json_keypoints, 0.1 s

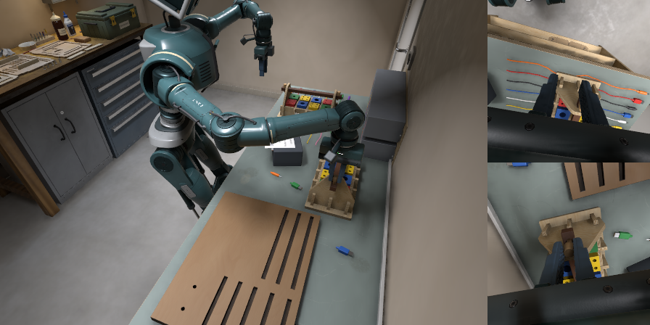R 566 -413 999, 1 0 -100, -95 30 -1, 14. L 329 201 1057, 1 0 -100, 27 96 0, 30. Base. Camera 374 -1063 1599, -9 76 -65, 100 9 -3
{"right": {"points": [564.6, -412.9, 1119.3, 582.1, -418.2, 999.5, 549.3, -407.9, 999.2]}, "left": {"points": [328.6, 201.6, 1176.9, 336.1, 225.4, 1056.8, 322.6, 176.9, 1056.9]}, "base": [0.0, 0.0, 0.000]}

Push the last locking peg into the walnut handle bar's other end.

{"right": {"points": [565.9, -413.5, 1103.3, 576.3, -416.7, 983.4, 556.8, -410.6, 983.3]}, "left": {"points": [329.3, 201.1, 1176.7, 336.7, 225.0, 1056.7, 323.2, 176.4, 1056.8]}, "base": [0.0, -0.2, 0.000]}
